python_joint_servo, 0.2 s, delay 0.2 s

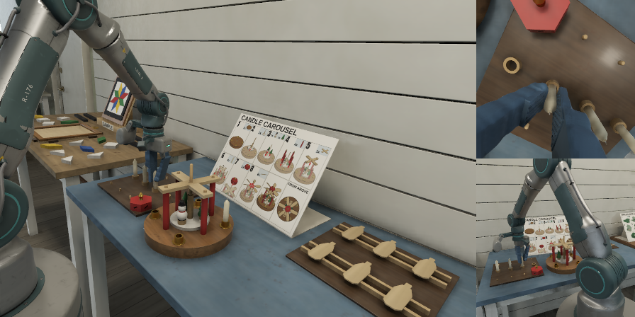R joints -9 25 108 0 47 10, 536 84 57, 0 0 -100, 1 100 0, 12. Torso joints 59. Base. Camera -133 -573 442, 84 44 -31, 48 -87 7
arm.servo_j([-0.165, 0.445, 1.878, 0.002, 0.820, 0.170])
arm.gripper.move(0.012)
torso.move(0.059)
base.move(0.000, 0.000, 0.000)

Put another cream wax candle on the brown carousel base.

arm.servo_j([-0.160, 0.410, 1.864, 0.003, 0.866, 0.156])
arm.gripper.move(0.000)
